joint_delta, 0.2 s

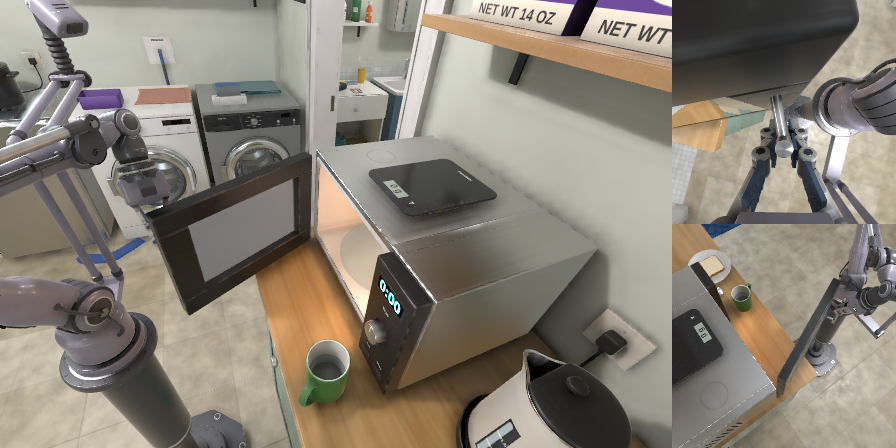R joints -54 -33 92 -18 105 128, 150 82 1074, 9 -39 -92, -98 -22 -1, 11. Camera 265 -473 1531, 34 70 -63, 92 -38 7

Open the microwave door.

R468567531557520631489
